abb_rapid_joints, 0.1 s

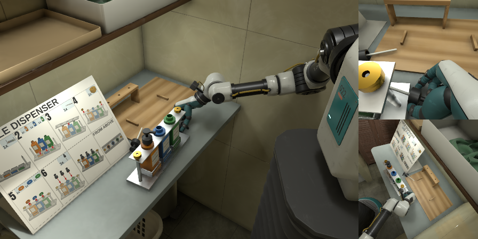R joints -14 47 96 49 -39 54, 419 -429 20, 23 55 -80, 79 -58 -18, 16, tips 15 25 124, 16 67 126, 6 44 68, -10 40 61, -21 40 55. Torso joints 450. Base. Camera 339 487 808, 6 -77 -63, -100 -8 0
MoveAbsJ [-14.0,46.5,96.3,48.7,-38.8,54.0], vmax, fine, tool0;
g_MoveTo 15.6;
Set_thumb [15.4,24.9,124.4];
Set_index [15.8,66.9,125.6];
Set_middle [6.5,44.1,68.3];
Set_ring [-9.6,40.4,60.5];
Set_little [-20.7,40.2,54.8];
Set_torso [449.8];
Set_base [0.0,0.0,0.0];

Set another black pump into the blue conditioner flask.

MoveAbsJ [-14.0,46.6,96.3,48.7,-38.8,54.0], vmax, fine, tool0;
g_MoveTo 0.7;
Set_thumb [16.2,38.6,121.5];
Set_index [17.1,53.8,121.9];
Set_middle [6.5,44.1,66.3];
Set_ring [-9.6,40.4,58.4];
Set_little [-20.7,40.1,53.1];
